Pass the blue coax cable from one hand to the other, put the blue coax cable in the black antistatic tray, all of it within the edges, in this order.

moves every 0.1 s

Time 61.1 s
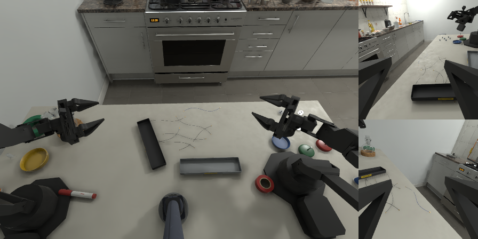C553 R568611349418508557552468579066 L436609342590509542541510409066

R500497501501500500500 L500496501501500499500
R497500506499499497500
R491504513496497490495
R486508520494495484500
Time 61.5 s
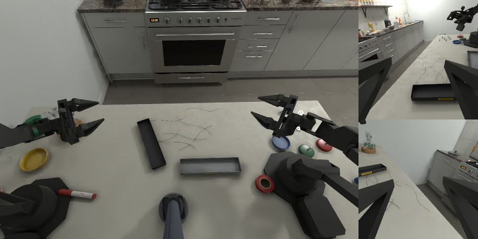C553 R566612350418514555549467581061 L436609342590509542541510409066

R483510525492494480493
R482512526492493478500
R481514528492493478493
R481515528493493478500 L500496501
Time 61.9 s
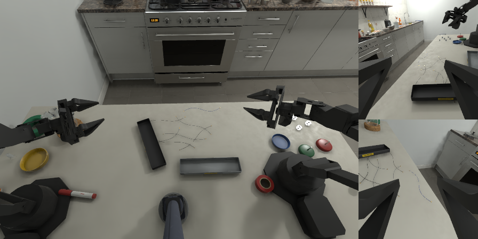C553 R561617357420538546535467588047 L436609342590509542541510409066

R481516528493493478493
R481516527493493477500
R481517526493493477493
R481517526494492477500
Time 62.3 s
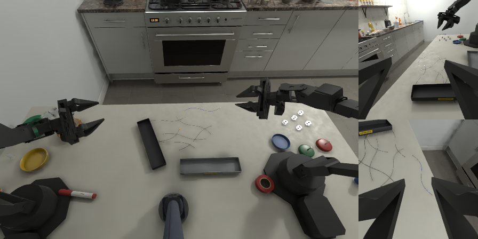C553 R556624365429561535521470593033 L436609342590509542541510409066

R481517527494492478493
R481517527494492478500
R481518526493492478493
R482520524493492477500
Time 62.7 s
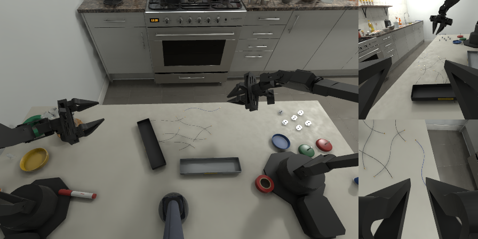C553 R551630372443579524508476597019 L436609342590509542541510409066

R483521524493492477500
R484522523493492477500
R485523523493492478500
R487524521493492478500
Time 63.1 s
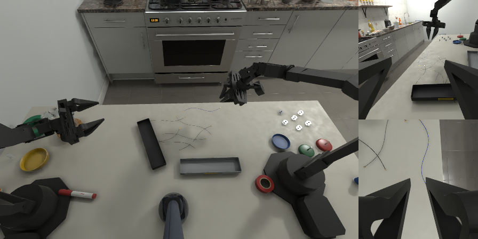C553 R547639378463592512495486599019 L436609342590509542541510409066

R488525520493492478497
R489525518492493478497
R490526517492493478500
R491526515494494482500
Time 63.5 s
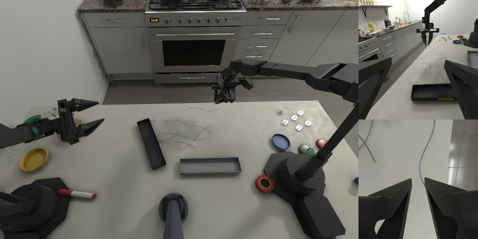C553 R545648383486599500486498599016 L436609342590509542541510409066

R492526513496495488500
R493520510
R495511507
R496503505
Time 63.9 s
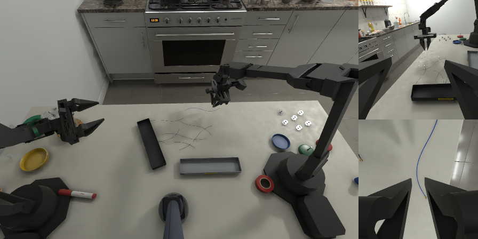C553 R544655385494600495483504598016 L436609342590509542541510409066

hold
hold
R496497503503499500500
R498501500504499499500
